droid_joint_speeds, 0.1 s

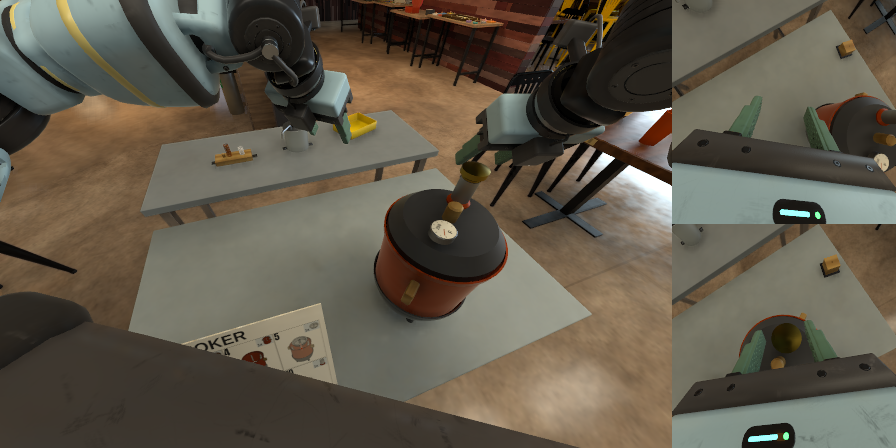R joints 127 42 -80 113 75 -85 -121, 547 -150 424, 56 12 -82, 21 -98 0, 55. L joints 134 36 -89 106 -101 77 58, 571 112 427, 55 -15 -82, -26 -97 0, 59. Torso joints 422. Base. Head 12 49. Camera 182 16 627, 64 14 -75, 21 -98 0

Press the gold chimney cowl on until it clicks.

[0.00, 0.00, 0.00, 0.00, 0.00, 0.00, 0.00, 0.50, 0.00, 0.00, 0.00, 0.00, 0.00, 0.00, 0.00, 0.46, 0.000, 0.000, 0.000, 0.00, 0.00, 0.00]
